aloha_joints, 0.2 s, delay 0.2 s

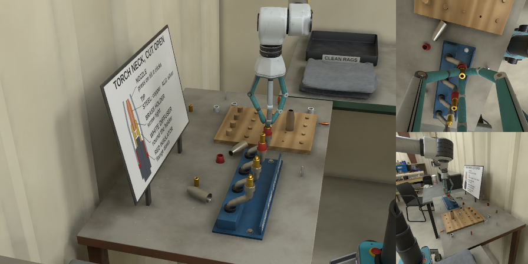R joints 80 13 -99 104 77 -82 -65, 478 100 168, 0 0 -100, -93 37 0, 9, tips 0 -11 199, 10 6 199, -9 5 199. Torso joints 503. Base. Camera 394 1449 869, 18 -86 -48, -98 -20 -2
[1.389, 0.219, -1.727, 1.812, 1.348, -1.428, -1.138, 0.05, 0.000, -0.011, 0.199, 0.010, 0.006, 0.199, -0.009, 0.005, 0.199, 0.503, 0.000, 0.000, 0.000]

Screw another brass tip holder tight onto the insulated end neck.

[1.320, 0.230, -1.654, 1.818, 1.295, -1.495, -0.069, 0.00, 0.000, 0.003, 0.194, -0.008, -0.005, 0.191, 0.009, -0.006, 0.191, 0.502, 0.000, 0.000, 0.000]
